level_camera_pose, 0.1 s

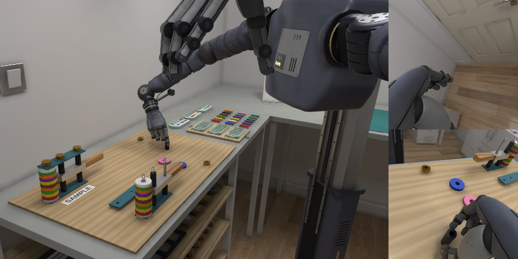R -93 527 1271, 30 95 6, 22 -1 -97, 16, tips 15 25 124, 16 69 125, 6 44 74, -10 40 66, -21 39 60. L 33 61 379, 0 100 0, 96 0 29, 96, tips 15 12 123, 21 -106 124, 4 -106 125, -13 -107 122, -28 -104 102. Camera 1423, 1 35 94, 100 -4 0
R477632568530595506522499403016t500500500i500500500m500500500r500500500l500500500 L508515345500600500596500529096t500500500i500500500m500500500r500500500l500500500

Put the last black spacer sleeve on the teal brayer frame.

R477632568530595506522499403012t500504500i499496500m500499500
